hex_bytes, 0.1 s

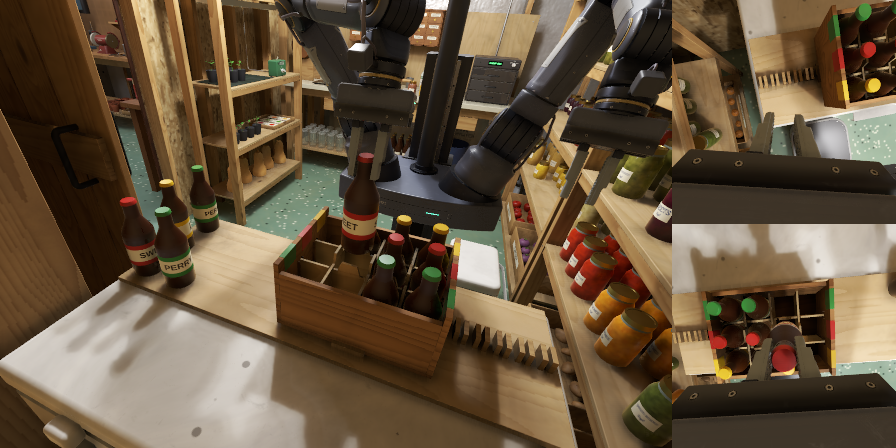R 55 193 471, -9 97 -24, -93 0 37, 26. L 392 205 445, -21 94 -27, -80 0 60, 23. Base. Camera 500, 3 53 85, 100 -5 0

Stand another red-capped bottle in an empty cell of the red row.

7F580884C800800800FF7800800800800800800C9B800800800
